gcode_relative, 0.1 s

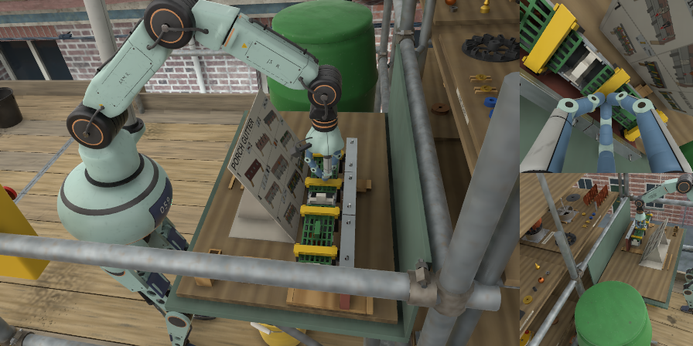R 572 9 195, -1 0 -100, -25 97 0, 4, tips 0 -11 147, 8 4 146, -9 4 146. Base. Camera 620 -771 879, -21 73 -65, 98 18 -11

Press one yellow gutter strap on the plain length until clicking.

G91 G1 X-0.1 Y19.0 Z0.1 A0.0 B0.0 C0.0 S3.5
